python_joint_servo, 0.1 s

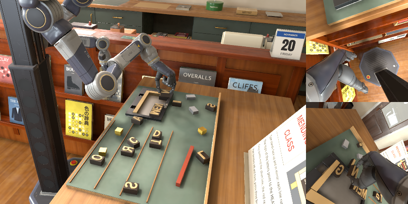R joints 2 39 -63 85 -6 -96 56, 496 -16 81, 1 -25 -97, 100 -8 3, 23, tips 15 20 124, 15 72 125, 6 45 63, -10 42 56, -22 42 51. L joints 20 -42 -15 125 -1 -80 1, 164 127 -9, -52 -22 -82, -84 -3 54, 96, tips 15 12 123, 21 -106 124, 4 -106 125, -13 -107 122, -28 -104 102. Torso joints 671. Base. Camera 492 -1079 645, -4 86 -51, 100 7 3
right.servo_j([0.040, 0.676, -1.106, 1.486, -0.107, -1.682, 0.985])
right.gripper.move(0.023)
right.move_thumb(0.015, 0.020, 0.124)
right.move_index(0.015, 0.072, 0.125)
right.move_middle(0.006, 0.045, 0.063)
right.move_ring(-0.010, 0.042, 0.056)
right.move_little(-0.022, 0.042, 0.051)
left.servo_j([0.343, -0.737, -0.268, 2.182, -0.010, -1.395, 0.009])
left.gripper.move(0.096)
left.move_thumb(0.015, 0.012, 0.123)
left.move_index(0.021, -0.106, 0.124)
left.move_middle(0.004, -0.106, 0.125)
left.move_ring(-0.013, -0.107, 0.122)
left.move_little(-0.028, -0.104, 0.102)
torso.move(0.671)
base.move(0.000, 0.000, 0.000)

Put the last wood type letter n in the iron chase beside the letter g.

right.servo_j([-0.056, 0.674, -1.073, 1.422, -0.131, -1.764, 1.114])
right.gripper.move(0.008)
right.move_thumb(0.016, 0.032, 0.122)
right.move_index(0.016, 0.060, 0.123)
right.move_ring(-0.011, 0.042, 0.057)
